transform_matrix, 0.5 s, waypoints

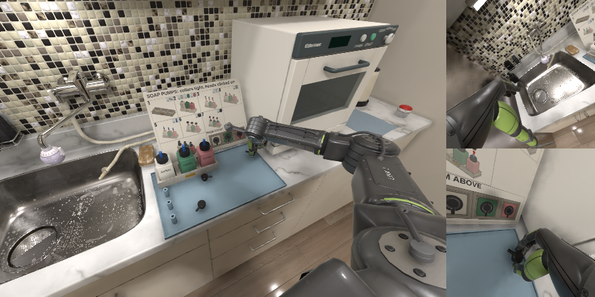R 542 -424 880, -1 0 -100, 67 -74 -1, 21, tips 15 30 124, 24 66 125, 6 64 125, -10 40 61, -21 39 56. L 364 421 1268, 0 0 -100, -100 0 0, 96, tips 15 12 123, 21 -106 124, 4 -106 125, -13 -107 122, -28 -104 102. Base. Head -28 41. Camera 96 -39 1404, 66 -35 -66, -47 -88 0
right matrix: 0.739 0.674 -0.010 0.542 0.674 -0.739 0.000 -0.424 -0.008 -0.007 -1.000 0.880; gripper: 0.021; thumb: 0.015 0.030 0.124; index: 0.024 0.066 0.125; middle: 0.006 0.064 0.125; ring: -0.010 0.040 0.061; little: -0.021 0.039 0.056
left matrix: 0.000 -1.000 -0.002 0.364 -1.000 0.000 -0.001 0.421 0.001 0.002 -1.000 1.268; gripper: 0.096; thumb: 0.015 0.012 0.123; index: 0.021 -0.106 0.124; middle: 0.004 -0.106 0.125; ring: -0.013 -0.107 0.122; little: -0.028 -0.104 0.102
base: 0.000 0.000 0.000
head: -0.489 0.717

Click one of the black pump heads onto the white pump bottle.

right matrix: 0.436 0.900 -0.002 0.543 0.900 -0.436 0.002 -0.423 0.001 -0.003 -1.000 0.974; gripper: 0.005; thumb: 0.016 0.043 0.120; index: 0.023 0.059 0.123; middle: 0.006 0.058 0.122; ring: -0.009 0.041 0.057; little: -0.021 0.040 0.052
left matrix: 0.000 -1.000 -0.001 0.363 -1.000 0.000 -0.001 0.421 0.001 0.001 -1.000 1.269
